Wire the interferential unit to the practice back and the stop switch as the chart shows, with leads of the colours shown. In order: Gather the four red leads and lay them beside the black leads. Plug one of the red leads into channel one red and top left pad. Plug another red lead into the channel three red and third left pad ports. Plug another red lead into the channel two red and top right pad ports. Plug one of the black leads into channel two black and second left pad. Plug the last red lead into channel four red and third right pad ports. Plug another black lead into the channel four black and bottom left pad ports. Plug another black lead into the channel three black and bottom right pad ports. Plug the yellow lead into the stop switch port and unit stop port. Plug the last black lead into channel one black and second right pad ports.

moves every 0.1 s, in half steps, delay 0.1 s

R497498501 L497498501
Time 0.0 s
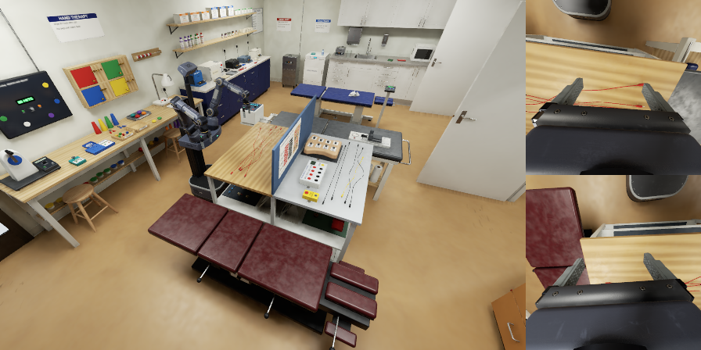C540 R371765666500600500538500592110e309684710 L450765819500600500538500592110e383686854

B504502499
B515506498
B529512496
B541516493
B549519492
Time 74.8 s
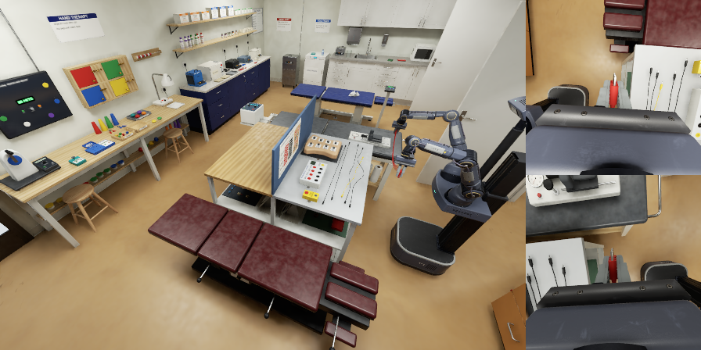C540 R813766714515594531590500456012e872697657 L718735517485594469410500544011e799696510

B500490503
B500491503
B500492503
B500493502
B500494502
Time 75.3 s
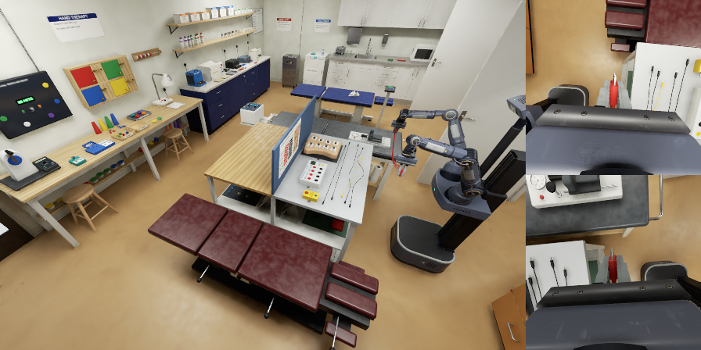C540 R814766718514594531590500457012e873697661 L721735520485594469409500543011e802695514

B500495502
B500497501
B500498500
B502499500
B508500500
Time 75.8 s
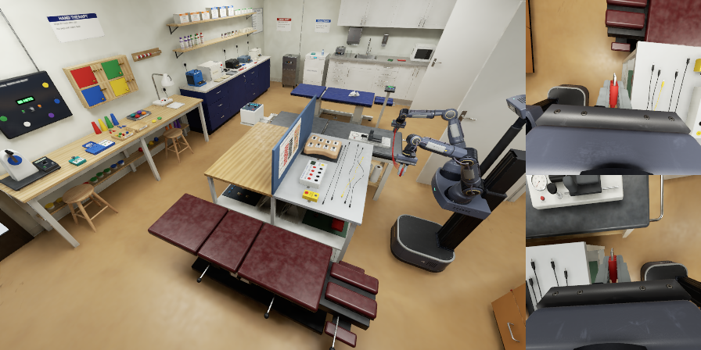C540 R814766720514594531591500458012e873697663 L722735521485594469409500542011e804695516

B517500500
B526500500
B534500500
B542500500
B548500499
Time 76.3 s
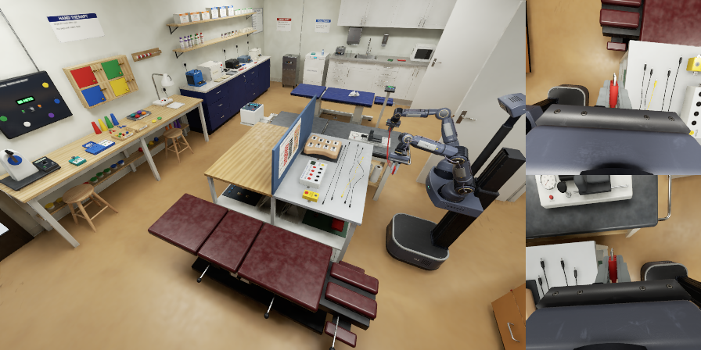C540 R802766725514594531591500458012e863697668 L709735527485594469409500542011e793696521

B554500499
B560500500
B561500500
B564500499
B565500499
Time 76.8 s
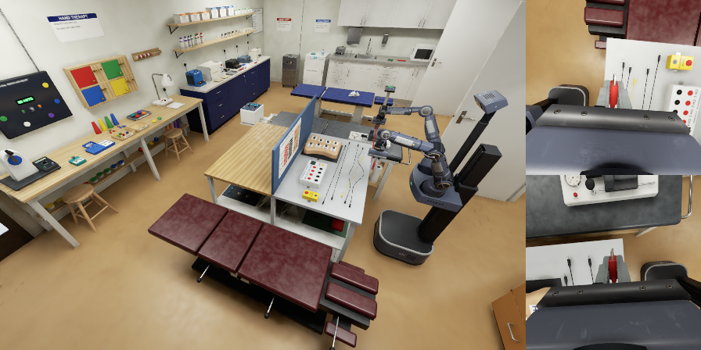C540 R773766739514594531591500458012e836697681 L681735540485594469409500542011e766696534

B563500500
B561500500
B557500499
B554500499
B547500500
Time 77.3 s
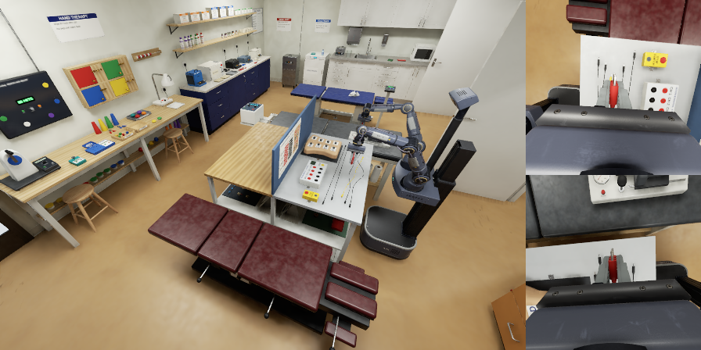C540 R744766753514594531590500457012e805697695 L650735555485594469410500543011e735695548

B539500500
B532500499
B523500500
B514500500
B506500500
